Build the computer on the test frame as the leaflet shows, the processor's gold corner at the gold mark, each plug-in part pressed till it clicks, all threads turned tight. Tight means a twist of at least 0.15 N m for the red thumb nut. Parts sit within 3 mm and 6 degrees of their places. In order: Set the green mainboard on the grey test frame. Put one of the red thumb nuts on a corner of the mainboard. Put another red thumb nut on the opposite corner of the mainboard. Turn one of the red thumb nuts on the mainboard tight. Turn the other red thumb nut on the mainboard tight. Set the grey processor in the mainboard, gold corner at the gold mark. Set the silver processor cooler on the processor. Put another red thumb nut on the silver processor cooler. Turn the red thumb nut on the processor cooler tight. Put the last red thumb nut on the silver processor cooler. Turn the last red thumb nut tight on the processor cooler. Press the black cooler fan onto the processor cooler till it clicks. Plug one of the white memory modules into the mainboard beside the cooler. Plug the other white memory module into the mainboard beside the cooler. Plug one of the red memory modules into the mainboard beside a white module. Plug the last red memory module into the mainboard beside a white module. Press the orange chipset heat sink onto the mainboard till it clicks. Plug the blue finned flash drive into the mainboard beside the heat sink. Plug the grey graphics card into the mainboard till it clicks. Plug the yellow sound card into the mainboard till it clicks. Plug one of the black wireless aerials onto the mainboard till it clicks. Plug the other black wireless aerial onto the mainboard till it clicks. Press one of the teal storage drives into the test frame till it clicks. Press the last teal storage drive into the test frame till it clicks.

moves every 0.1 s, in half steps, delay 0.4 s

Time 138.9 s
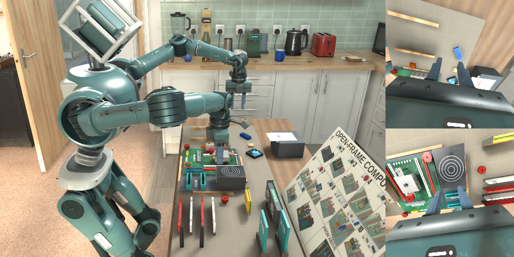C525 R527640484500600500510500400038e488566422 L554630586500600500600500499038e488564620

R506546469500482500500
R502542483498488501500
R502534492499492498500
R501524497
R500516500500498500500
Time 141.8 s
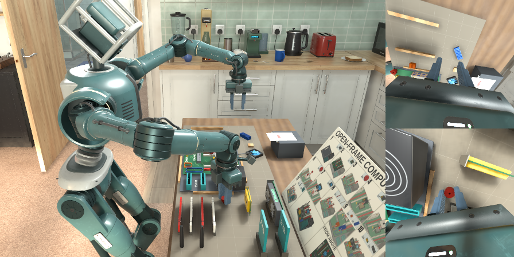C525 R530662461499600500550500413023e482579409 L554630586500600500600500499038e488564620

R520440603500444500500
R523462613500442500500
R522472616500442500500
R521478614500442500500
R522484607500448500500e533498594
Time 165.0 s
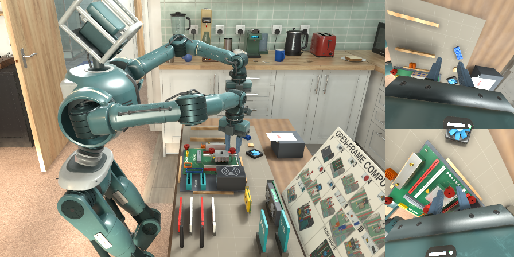C525 R542649520499600500591501458031e504579457 L554630586500600500600500499038e488564620

R500500500498400501500
R500500500498416501500
R500500500500436500500
R500500500500464500500
R500500500500488500500
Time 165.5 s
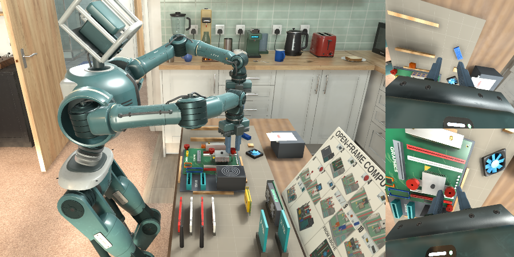C525 R542649520500600500585500553031e504581457 L554630586500600500600500499038e488564620

hold
R500500500500500500468
hold
hold
hold
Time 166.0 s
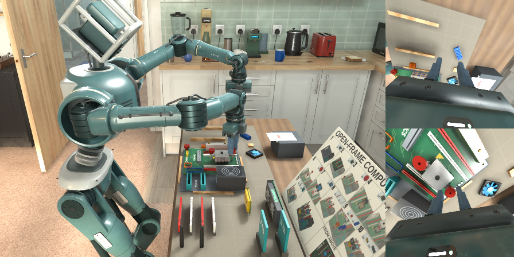C525 R542649520499600499549501587031e504583457 L554630586500600500600500499038e488564620

R499500498500506500500
R499500498500528500500
R499500498500552500500e499488503
R499500498500578500500
R499500498500596500500
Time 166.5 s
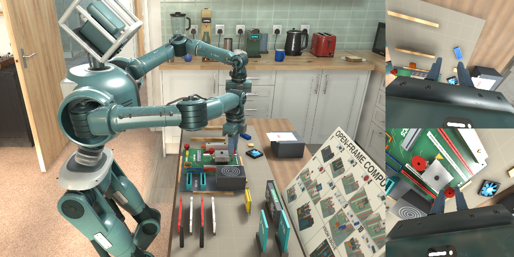C525 R542649520500600499549501587024e504583457 L554630586500600500600500499038e488564620

R499500498501604502500
R499500498501604502500
R500500500501604502500
R500498500501604502500
R500498500501604502500
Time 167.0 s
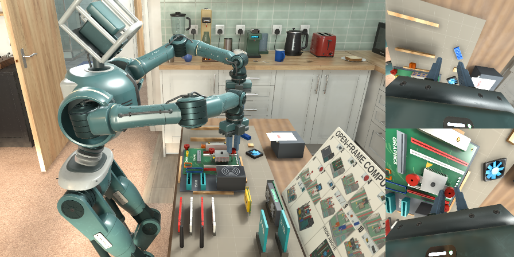C525 R542649520500600500588501548024e504581457 L554630586500600500600500499038e488564620

R502498499501604502500
R502498499501604502500e497484504
R502498499501604502500
R502498499501606502500
R502498499503606501500
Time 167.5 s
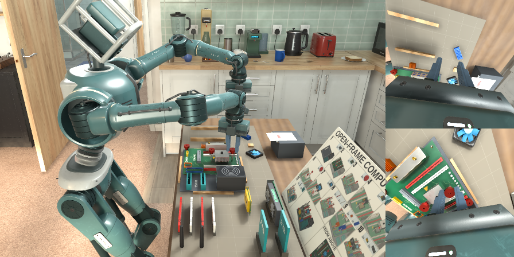C525 R542649520500600500589501454024e504579457 L554630586500600500600500499038e488564620

R502498499503604501500
R504498498503604501500
R504498498500604500500
R504498498500602500500
R504498498500576500500e497486506
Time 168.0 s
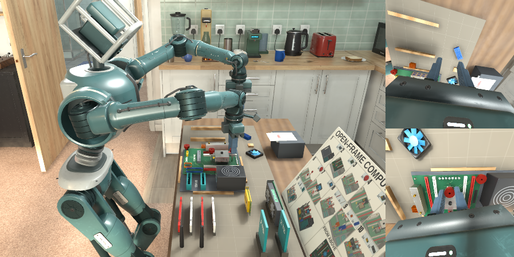C525 R542649520500600501501501400024e503575458 L554630586500600500600500499038e488564620

R502498499500550500500
R500498500500538500500
R500498500502534499500
R500498500502532499500
R500498500500536500500
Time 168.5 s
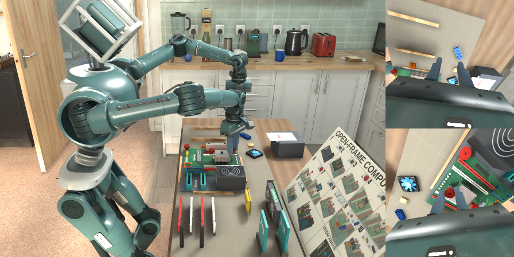C525 R542649520500600500430501429024e502572459 L554630586500600500600500499038e488564620

R501498502500548500500
R501498502502554499500
R501498502502536499500
hold
hold
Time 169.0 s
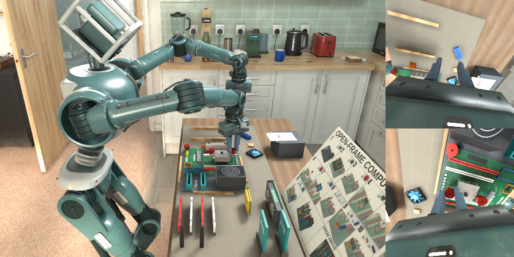C525 R542649520501600500408501460022e502570460 L554630585500600500600500499038e488564620

R501498502500502500510
hold
hold
hold
R499496498 L501502497500502500530
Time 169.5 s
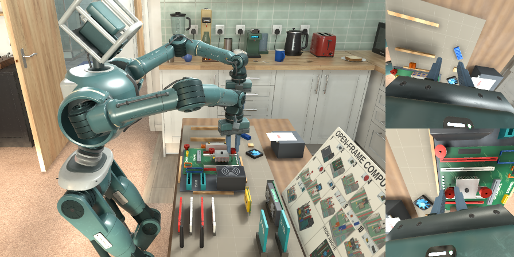C525 R542649520501600500402501480024e502570461 L554630585500600500600500499038e488564620

R496476493 L508512477500508500500
R489456481 L517522452500518500500
R474460444500504500500 L528536421500538500500
R455476406501506502488e471454404 L533548398500558500500
R446494388501506502500 L534552395500566500500
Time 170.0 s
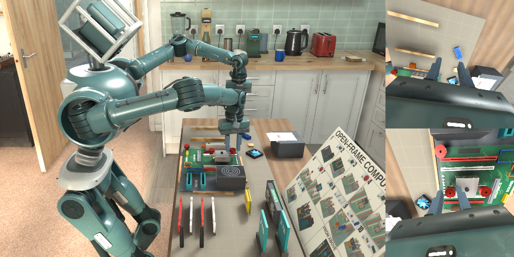C525 R542648520501600500402501481032e502570461 L554630585500600500600500497044e488564620

R444504385500508500500 L534548399500566500500
R444508385498510501500 L532546412500560500500
R444510385499510503500 L526544422502552499500
R442510386499508503500 L522542436501540497500
R443510387499508503500e428526393 L518540449499530498500
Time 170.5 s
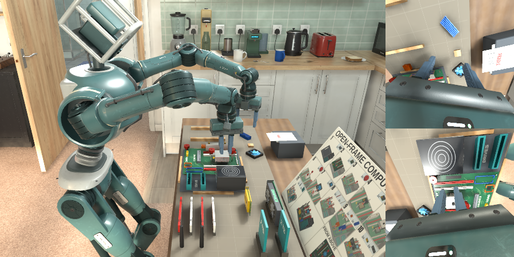C525 R532641499501600500401501485020e495559442 L562642561499600500588501453068e500571603

R445510391499508503500e422554390 L513536466500522500500
R450512395498508501500e418568399 L508532477500516500500
R454514402498508501500e417564418 L505526488
R458516416498506501500e421558438 L503516496
R466522430498504501500e432554455 L501510502500500500500
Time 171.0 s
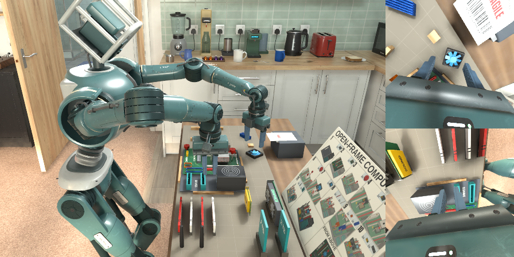C525 R516643468500600500400500494020e478560412 L568654543498600500562501422068e506583582

R474526444498504501500
R481530460
R488532477
R496526489e494516497
R500516496e499514498
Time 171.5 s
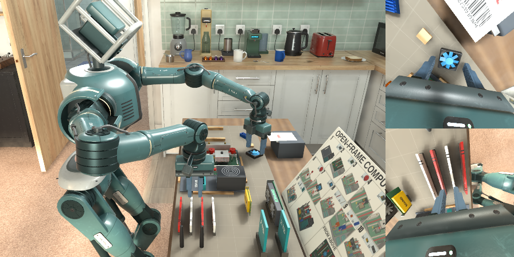C525 R504648444500600500400500500020e453579390 L569659541498600500558501419068e506588577

R500508500e503506501
R500504500500502500500e504500503
Re500502500
hold
hold
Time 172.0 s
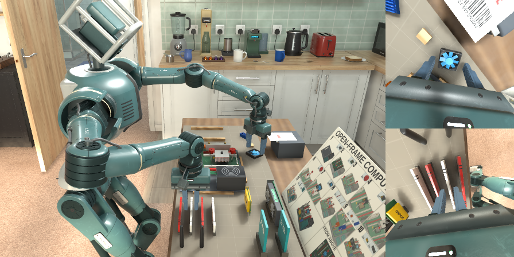C525 R502654441500600500400500500020e450583389 L569659541498600500558501419068e506588577

hold
R500508500 L498514501
R502518499 L496524502
R502518499 L498526501
R500512500 L500520500
R500506500
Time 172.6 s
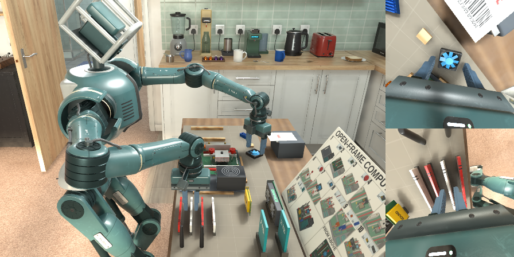C525 R502654441500600500400500501020e450583389 L569659541498600500558501419068e506588577

hold
hold
R500500500498500501480 L499500498500502500460
L500500500500502500460
L500500500500500500460
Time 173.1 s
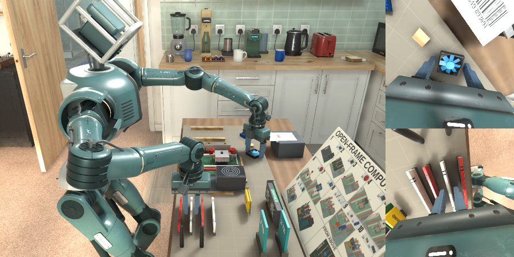C525 R503658440500600500400500501020e451584389 L568664541498600500558501419068e506591577

L500500500500500500460
L500500500500500500490
L500500500500500500490
L500500500500500500490
hold
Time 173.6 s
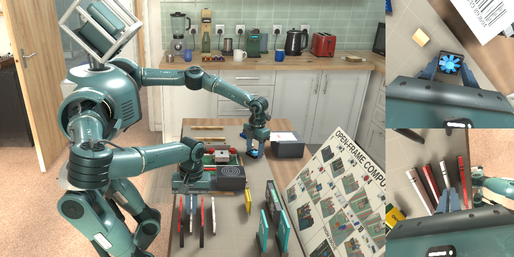C525 R503658440499600499400499501005e451584389 L568664541498600500558501418053e506591577

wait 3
L496474497500504500500
L487444493500510500500
L462420480500524500500
L434414463500536500500
L416424455501542502500e486430533
L407440451499544503500e486440524
L411458450499542503500
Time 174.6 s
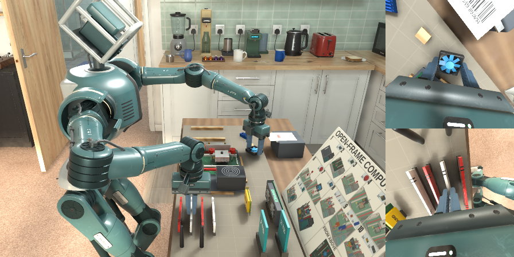C525 R503658440499600499400499501005e451584389 L567658540498600500554501416053e506587579

L418472454499536503500
L431492460501528502500
L443510467501522502500
L463528479499514503500
L481536490498510501500
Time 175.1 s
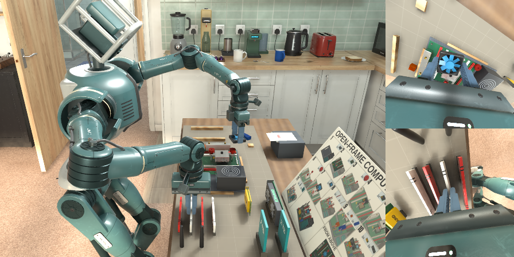C525 R503658440499600499400499501005e451584389 L546639528499600500519500402053e503570587

L494530497
L500518500500502500500
L500510500
hold
hold
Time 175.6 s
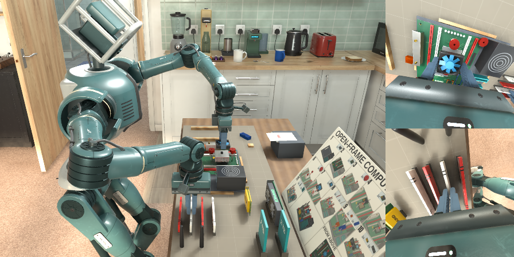C525 R503658440499600499400499501005e451584389 L532643521498600500500500400053e503569587

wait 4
L500502500
L500506500501502497500
L499510498
L501512497
L502512499
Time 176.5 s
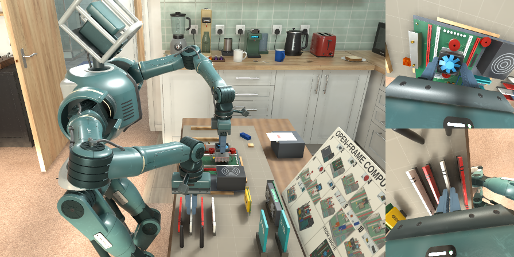C525 R503658440499600499400499501005e451584389 L532645521498600500499500400053e503571587

L501512502
L498512501
L500510500
L500510500
L500512500
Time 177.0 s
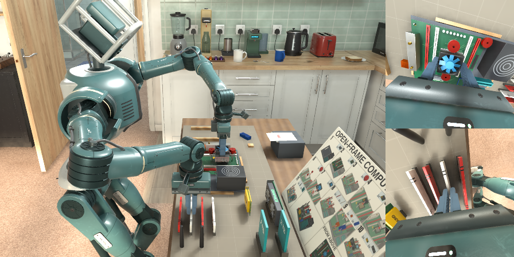C525 R503658440499600499400499501005e451584389 L532648521499600500499500400053e504572586

L500514500
R500502500 L500520500
L498524501
L498530501
L498534501
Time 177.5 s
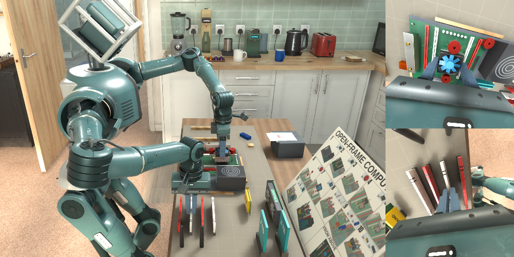C525 R503657440500600499400500501005e451583389 L532650521500600500499500400053e504573586

L498538501
R503502501500500500500 L502502499
L502500499501500502500
L502500499
R502502499500500500500
hold
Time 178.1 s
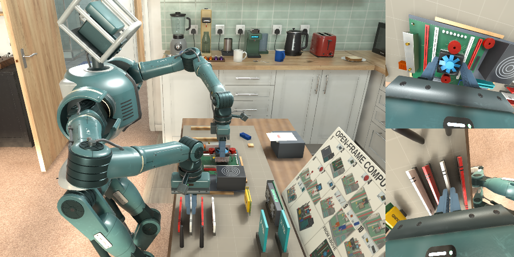C525 R502658441500600499400500501005e451583389 L532650521500600500499500400053e504573586

hold
L500498500
L500494500
hold
hold
